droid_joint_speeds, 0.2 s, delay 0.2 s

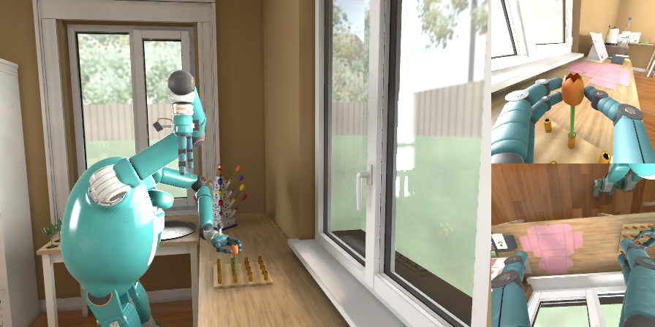R joints 128 9 77 101 54 116 -7, 288 -418 557, 0 0 -100, 0 100 0, 126, tips 0 -75 146, 12 74 147, -12 74 147. L joints 71 45 -109 103 101 44 59, 446 -28 154, 50 -86 -7, -87 -50 -1, 28, tips 0 24 146, 12 -22 147, -12 -21 147. Torso joints 485. Base. Camera 366 -1341 656, 10 99 -10, 99 -11 -2

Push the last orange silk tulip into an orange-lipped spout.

[0.00, 0.00, 0.00, 0.00, 0.00, 0.00, 0.00, 0.00, 0.000, 0.000, 0.000, 0.000, 0.000, 0.000, 0.000, 0.000, 0.000, 0.12, 0.15, 0.08, 0.26, 0.19, -0.10, -0.16, 0.92, 0.000, -0.011, -0.003, 0.000, 0.007, -0.003, 0.000, 0.007, -0.003, 0.000, 0.000, 0.000, 0.00]
